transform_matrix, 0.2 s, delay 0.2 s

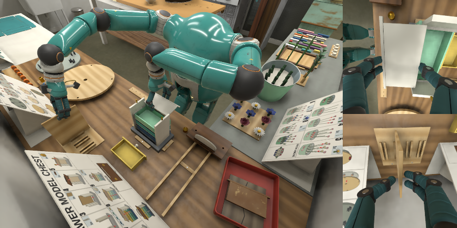R 701 -200 167, 38 9 -92, -5 100 8, 18, tips 0 -18 146, 12 17 147, -12 17 147. L 375 49 162, -2 0 -100, 100 6 -2, 74, tips 0 48 145, 12 -44 146, -12 -44 146. Base. Camera 728 418 668, -50 -42 -76, -66 75 1
right matrix: -0.925 -0.049 0.378 0.701 -0.016 0.996 0.088 -0.200 -0.381 0.076 -0.922 0.167; gripper: 0.018; thumb: 0.000 -0.018 0.146; index: 0.012 0.017 0.147; middle: -0.012 0.017 0.147
left matrix: -0.060 0.998 -0.025 0.375 0.998 0.060 0.000 0.049 0.001 -0.025 -1.000 0.162; gripper: 0.074; thumb: 0.000 0.048 0.145; index: 0.012 -0.044 0.146; middle: -0.012 -0.044 0.146
base: 0.000 0.000 0.000

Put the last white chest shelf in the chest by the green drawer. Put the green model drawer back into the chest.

right matrix: -0.924 -0.049 0.379 0.702 -0.016 0.996 0.089 -0.200 -0.382 0.076 -0.921 0.168
left matrix: -0.017 1.000 -0.025 0.405 1.000 0.017 0.001 0.054 0.001 -0.025 -1.000 0.160; gripper: 0.059; thumb: 0.000 0.035 0.144; index: 0.012 -0.035 0.146; middle: -0.012 -0.034 0.146
